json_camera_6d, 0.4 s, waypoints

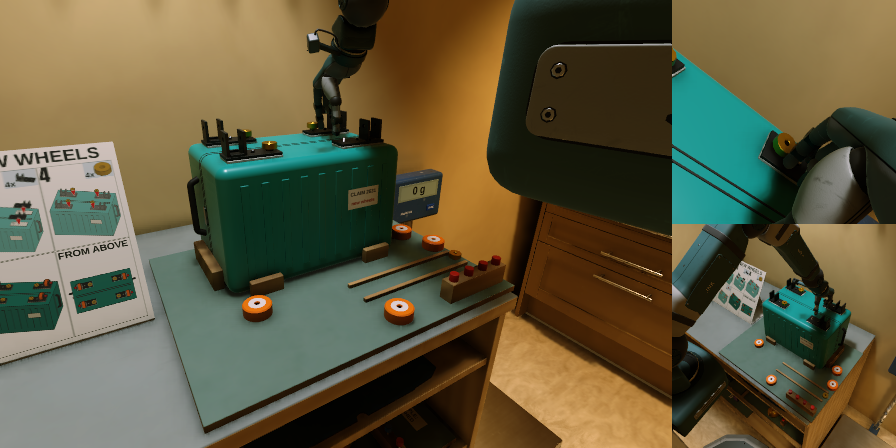R -17 -200 763, 0 92 38, -41 -35 84, 44, tips 15 7 125, 13 88 125, 6 44 74. Base. Camera 399, 1 -91 -41
{"arm": {"position": [-0.017, -0.200, 0.763], "rotation": [-0.913, 0.153, -0.378, -0.408, -0.350, 0.843], "gripper": 0.044, "thumb": [0.015, 0.007, 0.125], "index": [0.013, 0.088, 0.125], "middle": [0.006, 0.044, 0.074]}, "base": [0.000, 0.000, 0.000]}

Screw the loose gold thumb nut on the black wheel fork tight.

{"arm": {"position": [-0.045, -0.200, 0.766], "rotation": [-0.893, 0.174, -0.414, -0.449, -0.341, 0.826], "gripper": 0.043, "thumb": [0.015, 0.006, 0.125], "index": [0.016, 0.085, 0.126], "middle": [0.006, 0.043, 0.073]}, "base": [0.000, 0.000, 0.001]}
